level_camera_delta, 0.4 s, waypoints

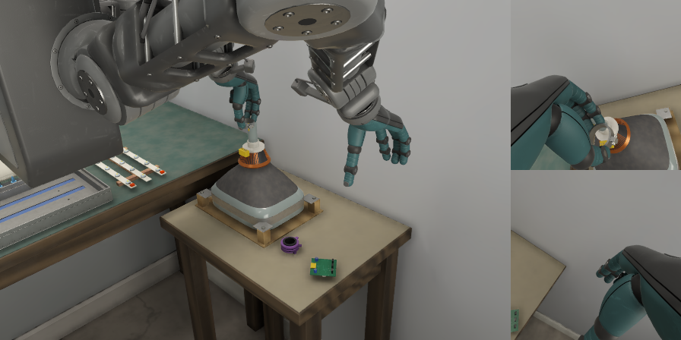R 174 419 757, 0 100 0, 74 0 68, 96, tips 15 -12 123, 21 106 124, 4 106 125, -13 107 122. L -46 434 1031, 0 100 0, -40 0 -91, 27, tips 15 -25 124, 24 -68 125, 6 -67 125, -10 -43 56. Base. Camera 714, -3 48 88, 100 6 0

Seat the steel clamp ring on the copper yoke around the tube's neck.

R500500500 L510490561501470500485t502481495i498510497m500509497r500500500
